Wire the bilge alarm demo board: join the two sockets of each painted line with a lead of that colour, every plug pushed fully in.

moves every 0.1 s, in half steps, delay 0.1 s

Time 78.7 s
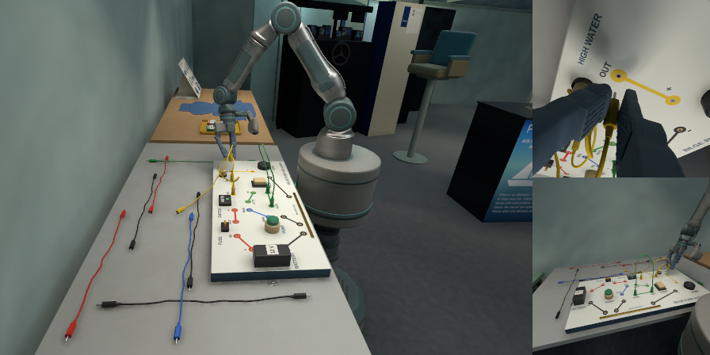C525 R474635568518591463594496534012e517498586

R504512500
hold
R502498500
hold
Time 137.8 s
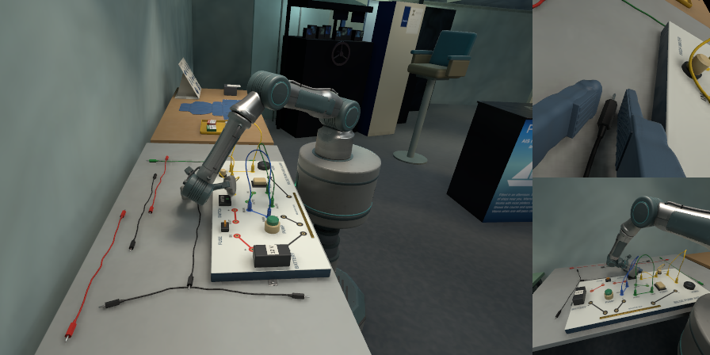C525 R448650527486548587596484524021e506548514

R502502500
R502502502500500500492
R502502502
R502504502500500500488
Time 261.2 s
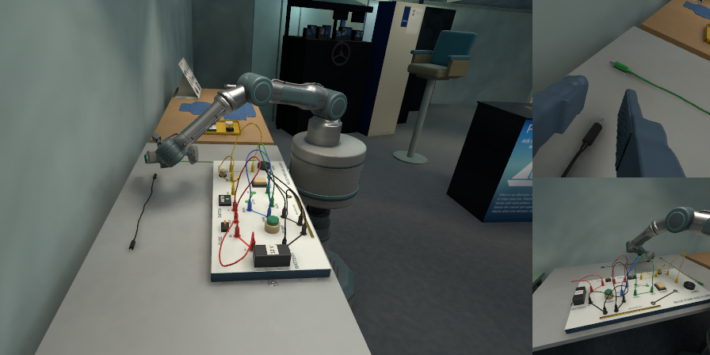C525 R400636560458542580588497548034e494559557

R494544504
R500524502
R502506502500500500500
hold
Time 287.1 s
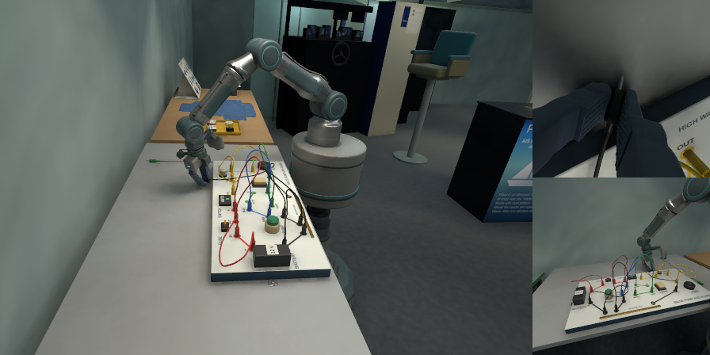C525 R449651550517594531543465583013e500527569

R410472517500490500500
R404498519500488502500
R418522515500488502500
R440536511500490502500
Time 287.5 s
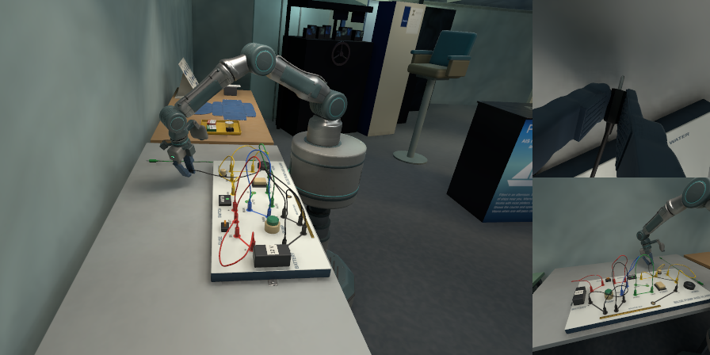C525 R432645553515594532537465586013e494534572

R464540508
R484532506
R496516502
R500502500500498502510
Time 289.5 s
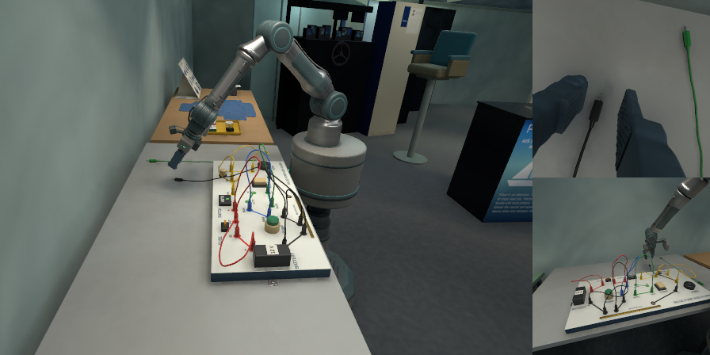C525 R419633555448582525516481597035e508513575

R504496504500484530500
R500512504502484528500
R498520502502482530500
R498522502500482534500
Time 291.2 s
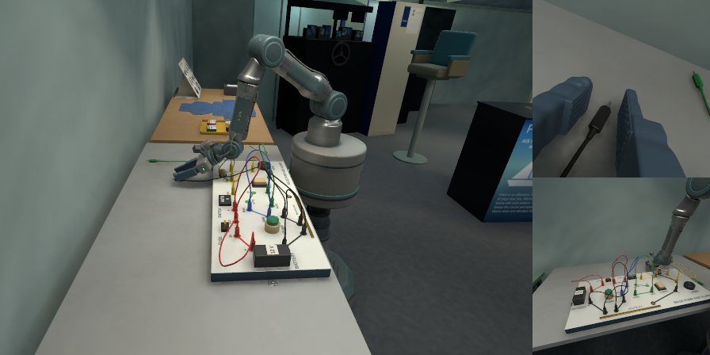C525 R419647555413548505497485599024e502525569

R502508500
R502508500500500500500
R502506502
R502504502
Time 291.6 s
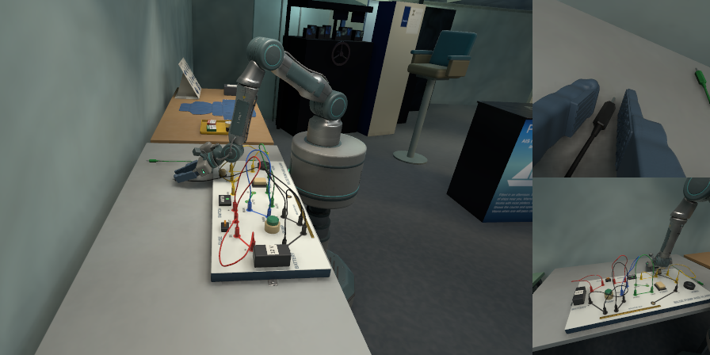C525 R419649554413548506498484599024e501527567

R502502502
R502504500
R502506500
R502508502
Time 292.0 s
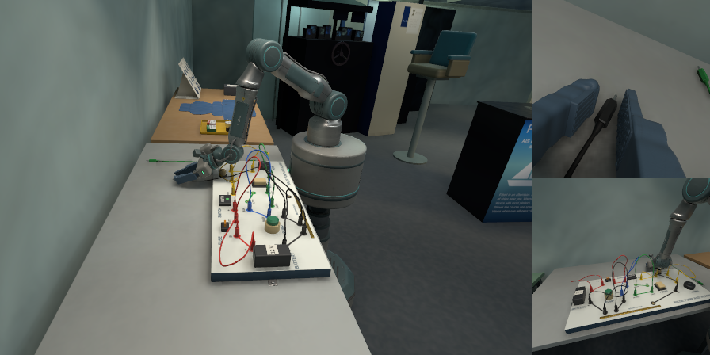C525 R419650555413548506498484599024e500528567

R502496502
hold
hold
hold
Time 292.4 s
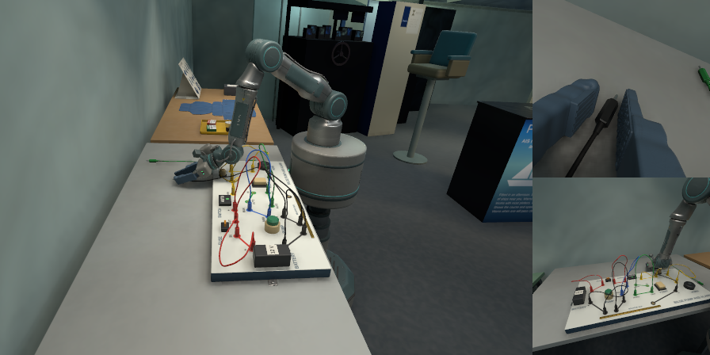C525 R419650554413548506498484599024e500528567

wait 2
R502500502
R502502502500500500494
R502504502
R502504500500500500490
R502506500
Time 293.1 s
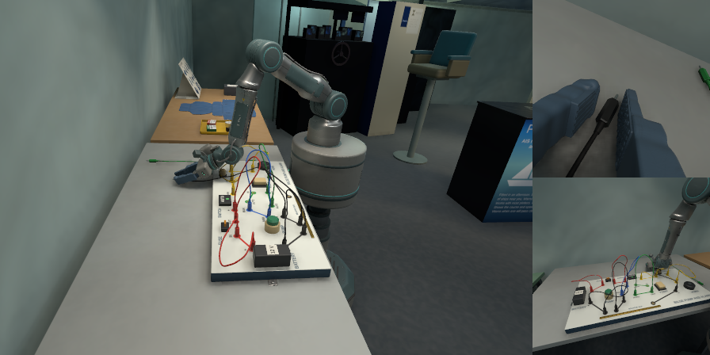C525 R419651554413548505498484599019e500529567

R502504500500500500496
hold
R502504500500500498496
hold
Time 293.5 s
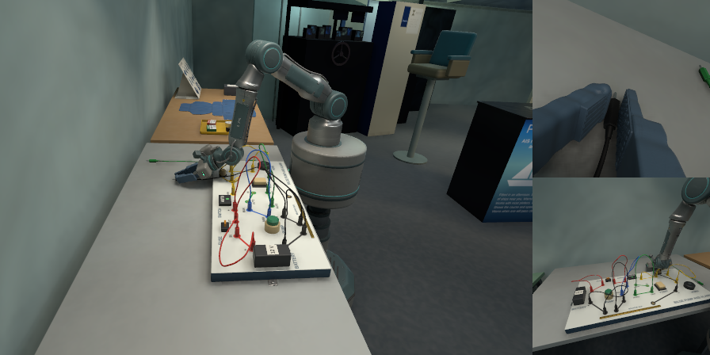C525 R419651554412548506498484599012e500529566

hold
hold
R508476500498502498500
R514444500496506494500
R524408498490512486500
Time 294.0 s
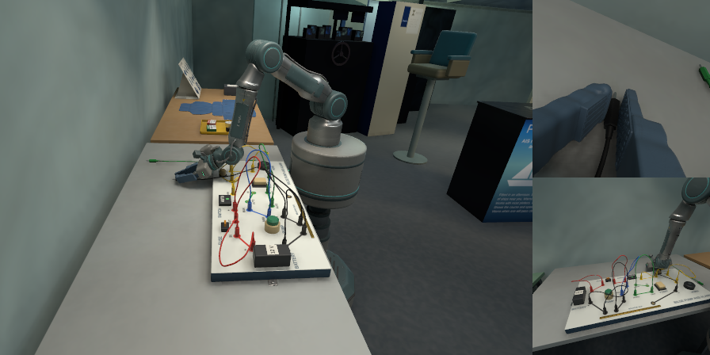C525 R420650554413549506498484599012e501528567

R534394496484518478500
R548396493482522472500
R560408489480522470500
R572426483480522470500
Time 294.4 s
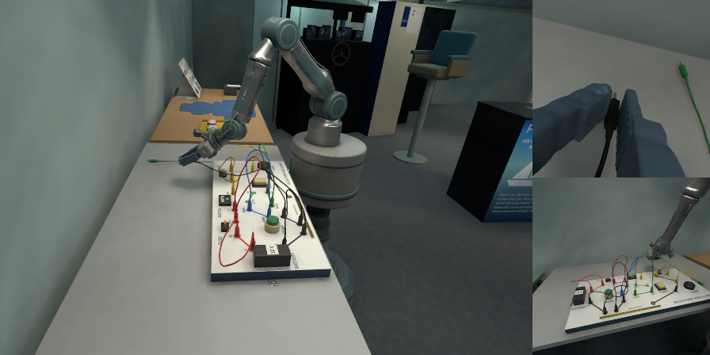C525 R426630553422561511509493599012e515507573

R578444481480522472500
R586462479480522472500
R594474477480522470500
R604484475478524466500
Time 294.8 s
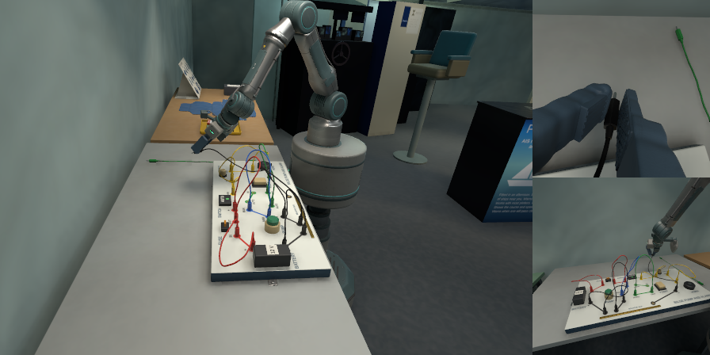C525 R442618549437577512525504597012e530494580

R612488473476526464500
R616482471476526462500
R616470471476526462500
R610452471476526464500
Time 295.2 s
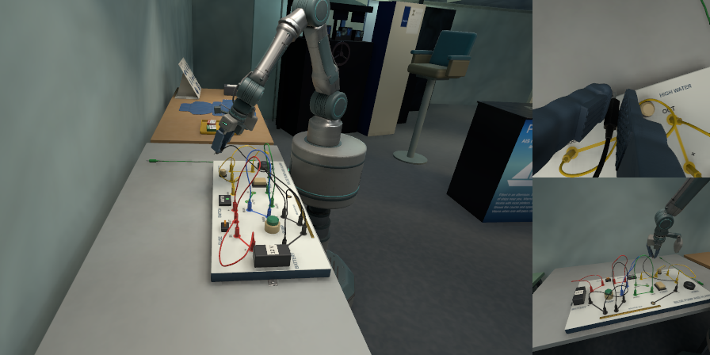C525 R464614543459591508544511589012e540488584

R606436473478524466500
R604432473478524466500
R606438473478524464500
R614456471476526464500
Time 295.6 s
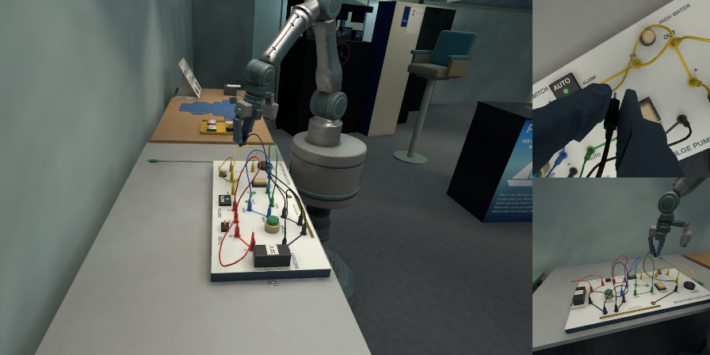C525 R486603537482598498563513577012e551482593

R620476467476526464500
R618508467476524464500
R612536469478522466500
R596564471480520470500
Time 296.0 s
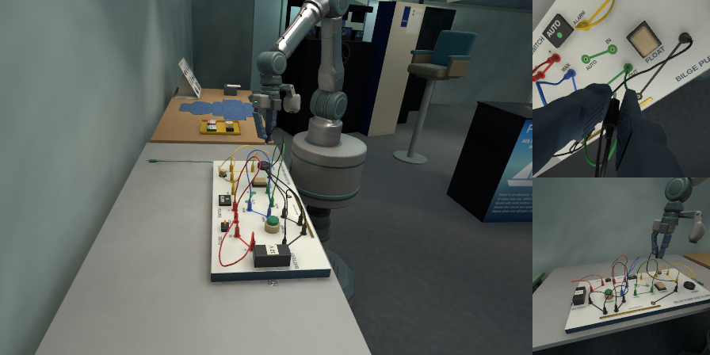C525 R510598530505598483578507562012e559479599

R582582477484518476500
R564596483486514478500
R550604489488512482500
R534606492490510488500
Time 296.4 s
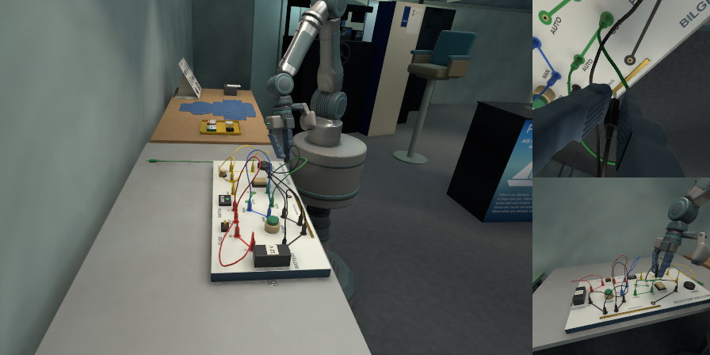C525 R528614524519593470586499551012e554482592

R522600496494506492500
R512582500
R504562502
R502534504
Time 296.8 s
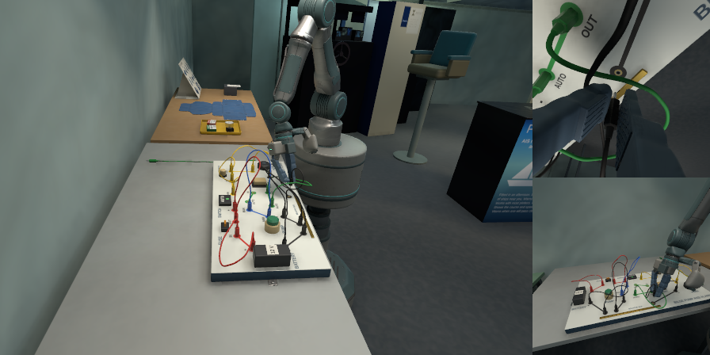C525 R532635522524590465588495547012e542490577

R502514502
hold
hold
R502498502
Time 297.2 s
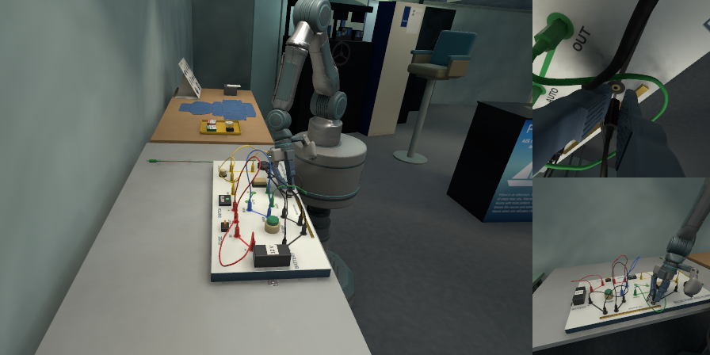C525 R532640523524591465588495547012e539493573

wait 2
R502500502
R502504502
R502506502
R502506502
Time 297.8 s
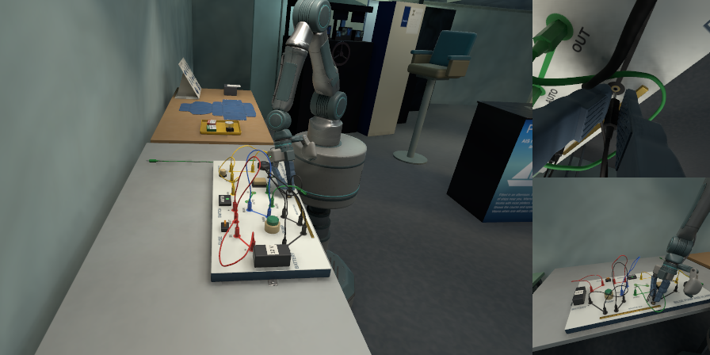C525 R532641523524590465588495547012e539494573

R502504502
R502504502
hold
hold
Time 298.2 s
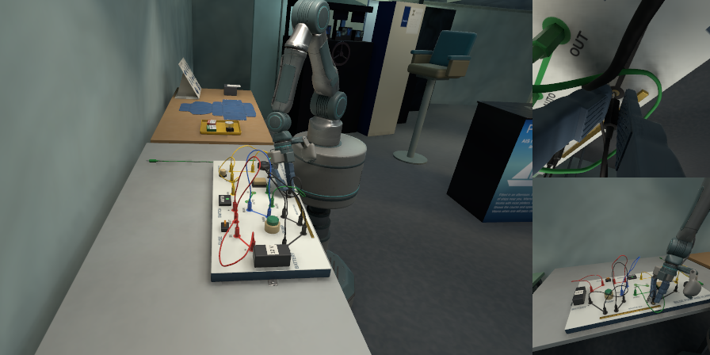C525 R532642523524590465588495547012e538494572

R504500500
R502504500
R502508502
R502506502
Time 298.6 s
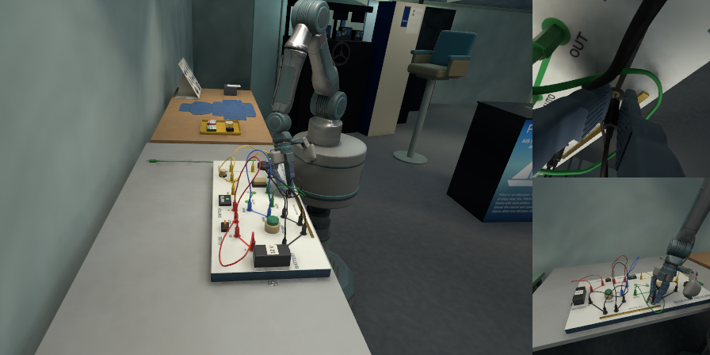C525 R532643523524591465588495547012e538495571

R504504502500502500510
R504500502500502500507
hold
hold
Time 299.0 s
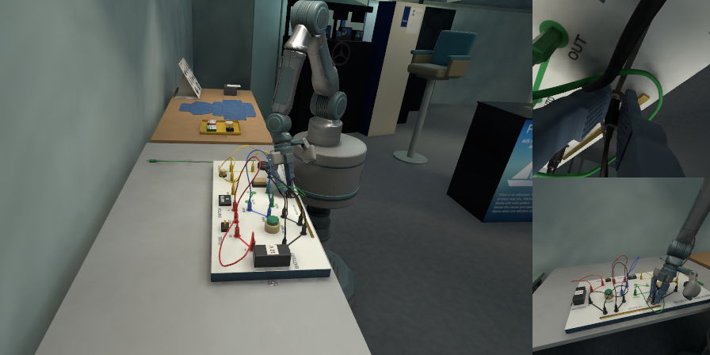C525 R532644523524590464589495546016e537495571

R502496500
R506480496502500504500
R510462494504500506500
R510454494504498508500
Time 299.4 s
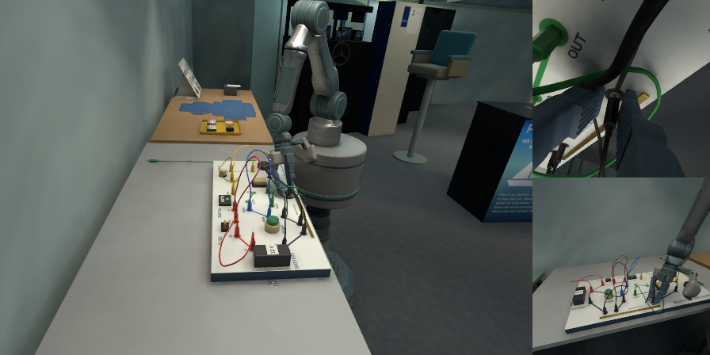C525 R533642522523591465589495546018e539494571

R506460494502498508500
R500478494502500506500
R496496496
R496502496
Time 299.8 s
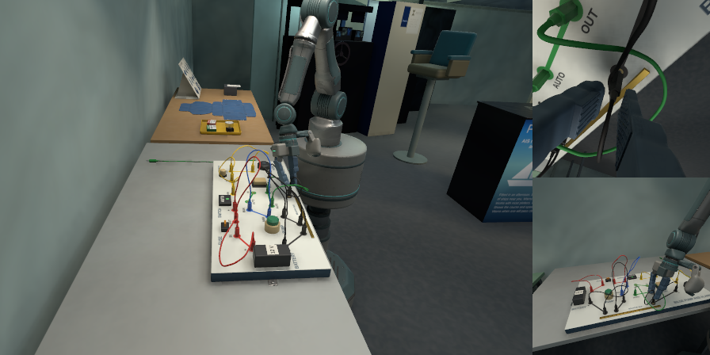C525 R534635521518593467589499546018e546489576

hold
hold
R502498502500500500482
hold
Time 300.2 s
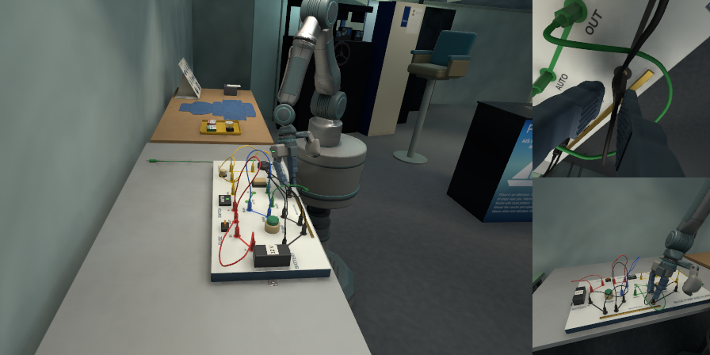C525 R533636520518593467589499546019e545490576

hold
R502496502
R502498502
R500504502
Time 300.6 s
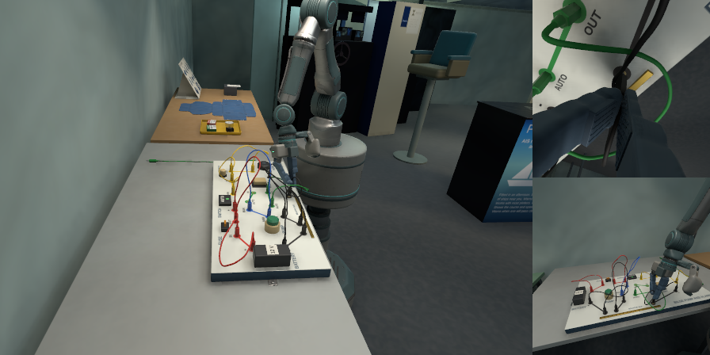C525 R533636520518593468589499546002e545490576

R500512502500500502500
R500516500
R502518500
R502518500
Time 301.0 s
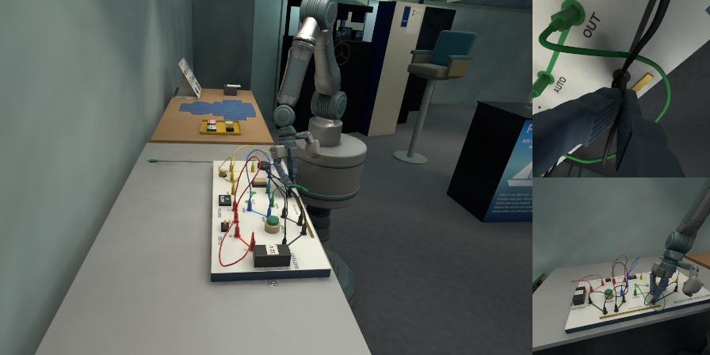C525 R533637521518593467589499546002e544491574

R502518500
R502518500
R502520500
hold
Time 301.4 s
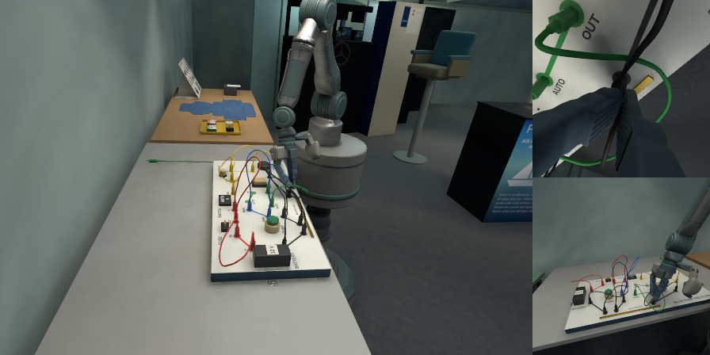C525 R533638521518593467589499546002e544491574

hold
R502510502
R502502504502500500518
R502500502
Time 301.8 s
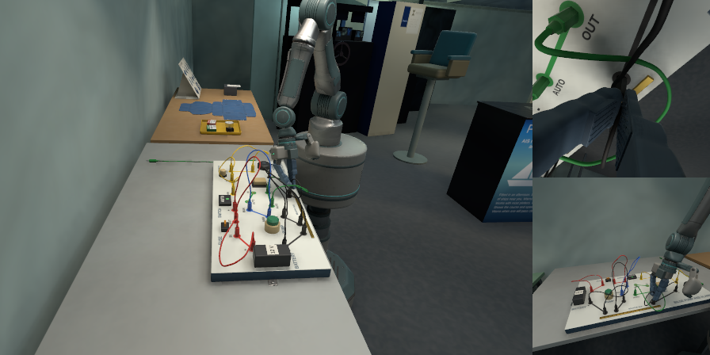C525 R533638521518593467589499546002e544491574

hold
hold
R502498504
R498478512500500502500
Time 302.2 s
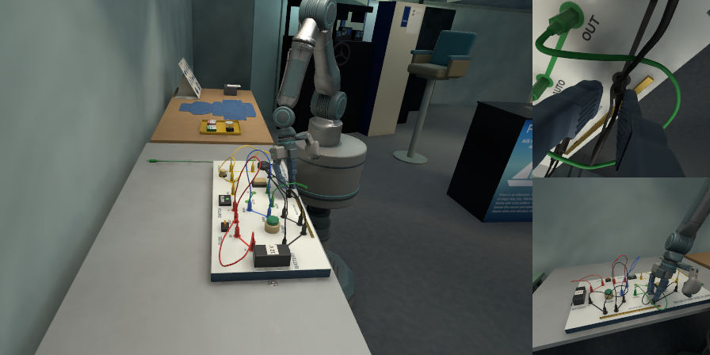C525 R533638521518593468589499546020e544491574

R494456522502500502500
R490436532506500504500
R486424538512500506535
R481410544518500508500
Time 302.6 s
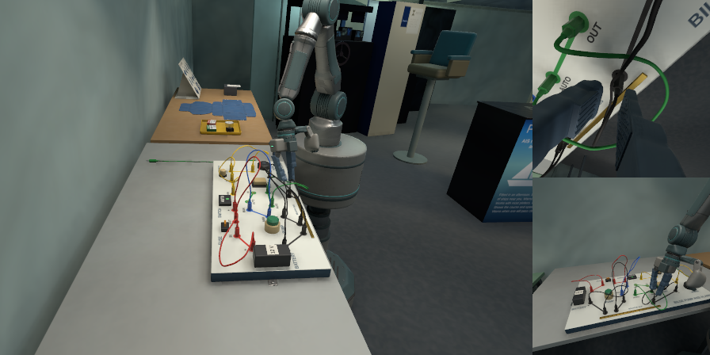C525 R531630525517594469589499546020e548486582

R475400552520500510500
R473396556520500512500
R471398560522502510500
R467412572524514500500
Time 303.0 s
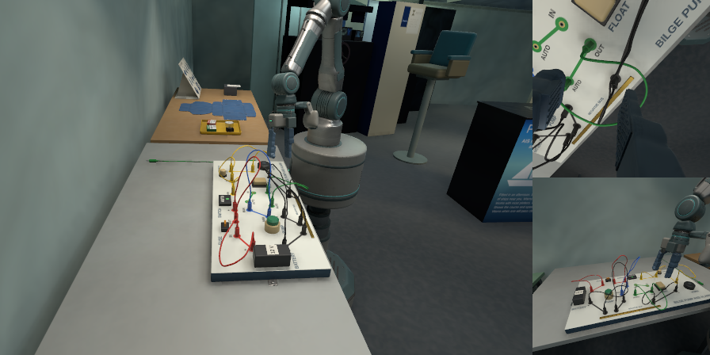C525 R526610535510598481589500546055e561479600

R465432586528526488500
R463466596532536482500
R463498598534540478471
R467520594536542478500
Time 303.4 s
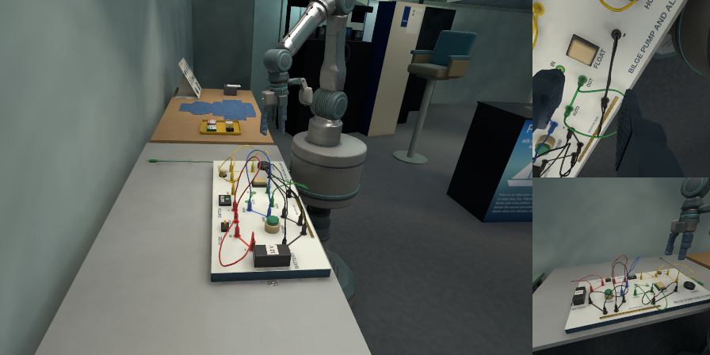C525 R518596552514599498595487530055e565478608

R471528588538544478500
R473530582538542478500
R475532580536542478500
R477530578536542478500
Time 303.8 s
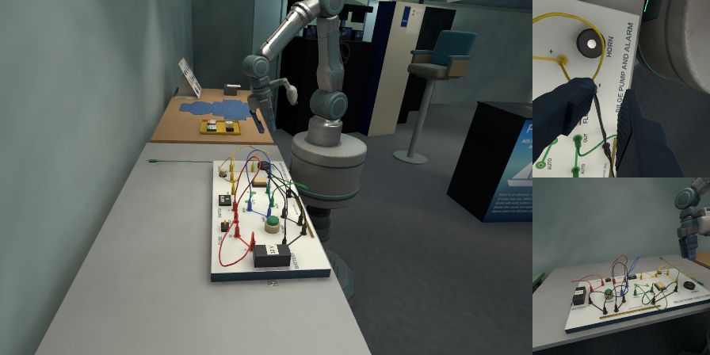C525 R511601570533593516594468493026e552480602

R479528578536542478500
R477528574536542478500
R477530572536542478500
R477536570536542478500
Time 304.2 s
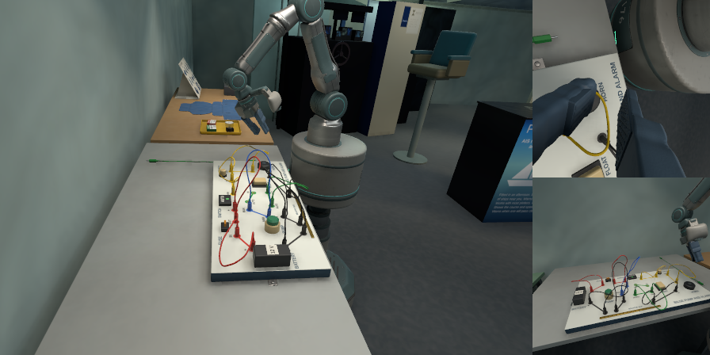C525 R506607586554581525580460456026e533487598

R479542568534542480500
R481552562534542480500
R483560556534542480500
R487574544536540478500
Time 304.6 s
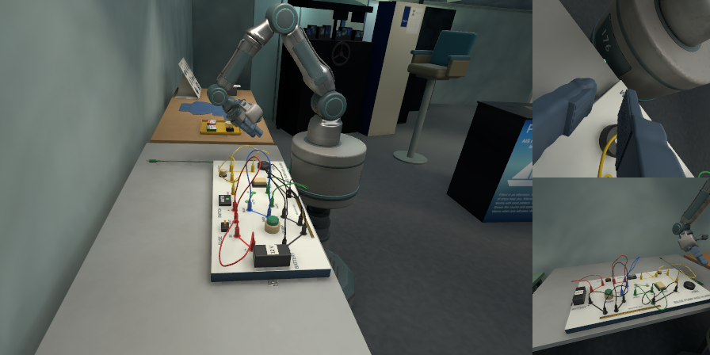C525 R501616600574564522554465424026e511500600

R490584536534540478500
R494588526530536482500
R496584522526532486500
R498570514516518492500
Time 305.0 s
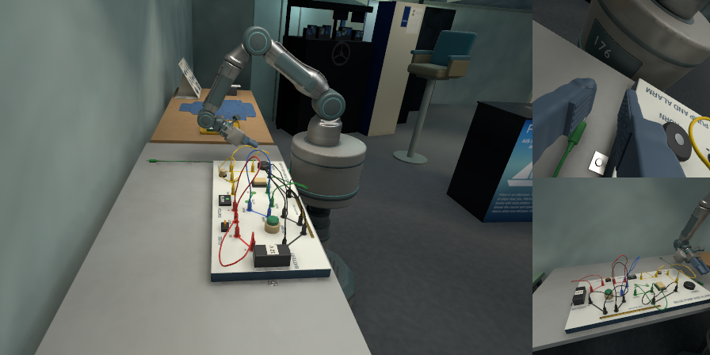C525 R498634608588546512523480405026e490522606

R500550508
R502524502500500502500
hold
hold
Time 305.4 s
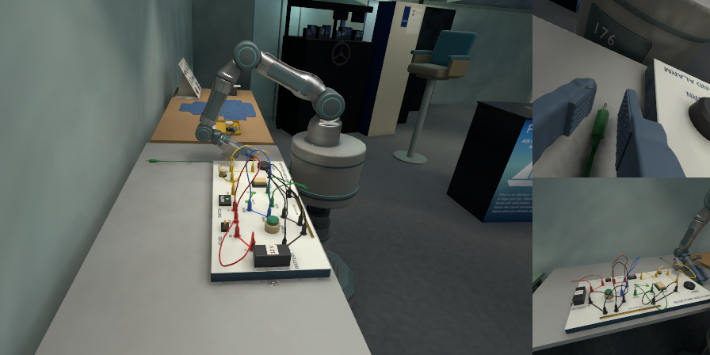C525 R498645610591541508515486402026e483534609

hold
hold
R500504504500498502494
R496510506
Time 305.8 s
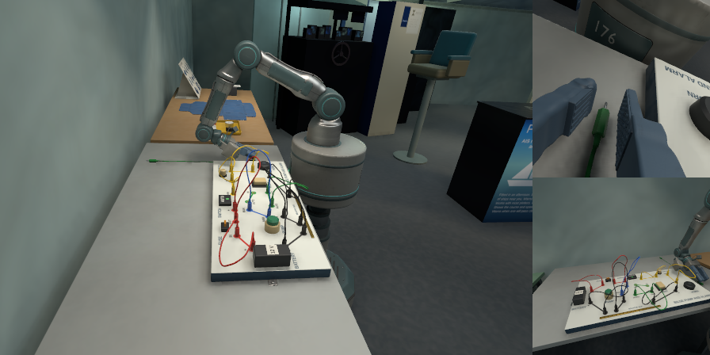C525 R498645610590542508515486402026e483533609

R498514504498498500500
R500512502
R502510500
R502506500
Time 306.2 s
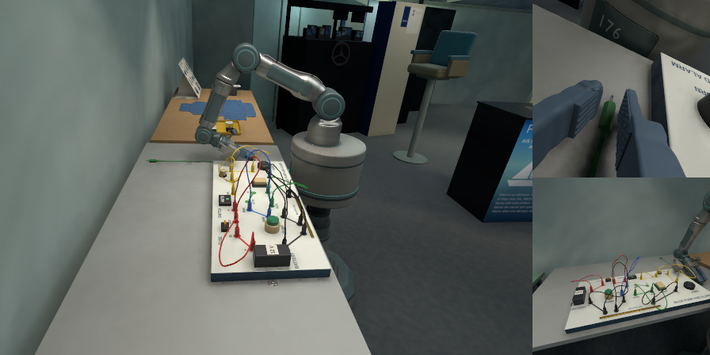C525 R497648611590542509516486402020e482536609

R504504502
R502504502
R502504502
R502502500500500500493
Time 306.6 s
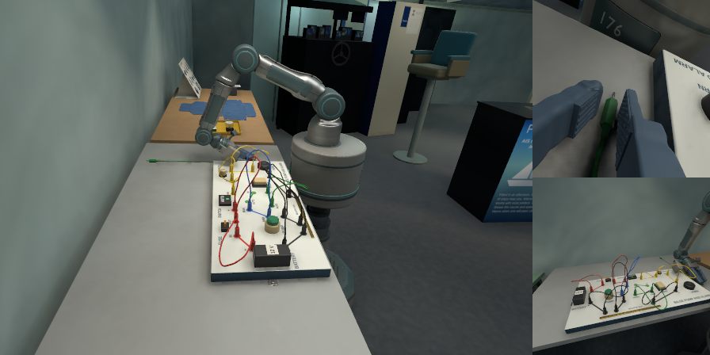C525 R497650611590542509516486402020e481537608

R502504500
R502506500
R502506500
R502504500500500502495
